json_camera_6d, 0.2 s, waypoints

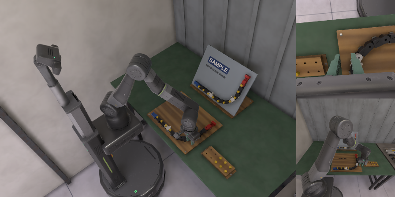R 244 245 1493, 15 63 76, -58 -57 58, 26. Base. Camera 1393, -15 -64 -76
{"arm": {"position": [0.244, 0.245, 1.493], "rotation": [-0.798, 0.531, -0.284, -0.584, -0.567, 0.581], "gripper": 0.026}, "base": [0.000, 0.000, 0.000]}

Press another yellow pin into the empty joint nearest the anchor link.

{"arm": {"position": [0.290, 0.275, 1.458], "rotation": [-0.798, 0.532, -0.284, -0.584, -0.563, 0.586], "gripper": 0.026}, "base": [0.000, 0.000, 0.000]}
